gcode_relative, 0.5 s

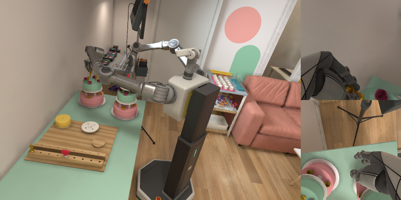R 734 25 342, 8 91 -41, -4 -41 -91, 45, tips 26 88 116, 35 145 115, 6 155 121, -23 146 116. L 866 270 300, 5 1 -100, -98 -18 -5, 4, tips 17 -39 134, 27 -58 136, 6 -60 135, -12 -47 60. Base. Camera -584 1141 1027, 55 -67 -50, -71 -69 15

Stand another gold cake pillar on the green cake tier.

T1 G91 G1 X0.0 Y0.0 Z0.0 A0.0 B0.0 C0.0 S45.0
T2 G91 G1 X-2.2 Y1.6 Z-19.5 A0.0 B0.0 C0.0 S0.0
